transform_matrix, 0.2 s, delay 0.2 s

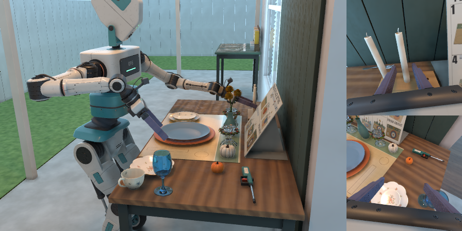R 471 -367 198, 52 33 -79, 53 -85 0, 128. L 716 450 99, 88 26 -39, 28 -96 0, 50. Base. Camera 1002 -1554 679, -36 88 -31, 93 37 -3
right matrix: 0.669 0.531 0.520 0.471 0.418 -0.847 0.328 -0.367 0.614 -0.002 -0.789 0.198; gripper: 0.128
left matrix: 0.375 0.277 0.885 0.716 0.107 -0.961 0.256 0.450 0.921 -0.002 -0.390 0.099; gripper: 0.050
base: 0.000 0.000 0.000

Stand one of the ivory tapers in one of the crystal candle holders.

right matrix: 0.669 0.531 0.520 0.471 0.418 -0.847 0.328 -0.367 0.615 -0.002 -0.789 0.198
left matrix: 0.375 0.277 0.885 0.720 0.107 -0.961 0.256 0.451 0.921 -0.002 -0.390 0.098; gripper: 0.010
